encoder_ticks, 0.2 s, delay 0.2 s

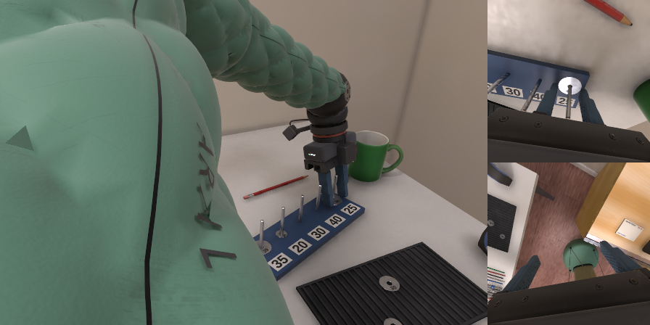R joints 107 27 -83 109 -71 98 -95, 641 37 303, 0 0 -100, 0 -100 0, 110. L joints -63 135 33 69 139 -68 72, 893 539 27, -8 -24 -97, 95 -31 0, 39. Torso joints 533. Camera 283 407 441, 76 43 -49, 49 -87 0
3268,2352,1098,3288,1239,3164,962,110,1329,3583,2422,2837,3631,1277,2873,39,533

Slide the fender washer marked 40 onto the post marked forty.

3268,2352,1098,3289,1240,3164,962,110,1348,3582,2422,2841,3630,1261,2878,29,534
